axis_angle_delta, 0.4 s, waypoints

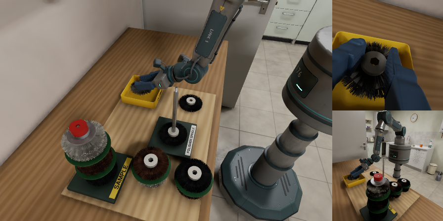R 768 -3 931, 83 -28 -48, -31 -95 3, 33. Camera 604 626 1443, 7 -67 -74, -99 -11 1

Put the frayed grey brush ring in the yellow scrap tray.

position: 0.1 0.1 -3.4; rotation: 0.46 -0.89 0.00 0.6; gripper: 2.7
